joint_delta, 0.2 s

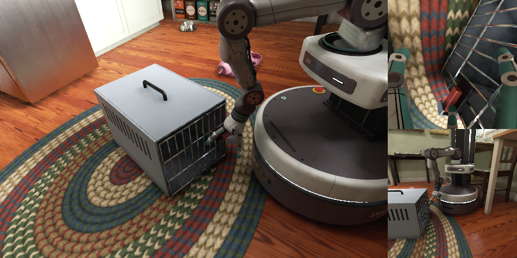R joints 17 88 116 -45 43, 357 -92 173, 34 -11 -93, 45 -85 26, 119, tips 0 -69 123, 59 34 123, -68 39 119. Torso joints 172. Camera 573 483 775, -14 -75 -65, -97 25 -8

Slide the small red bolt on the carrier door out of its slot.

R501499499499497496t500500500m545474509
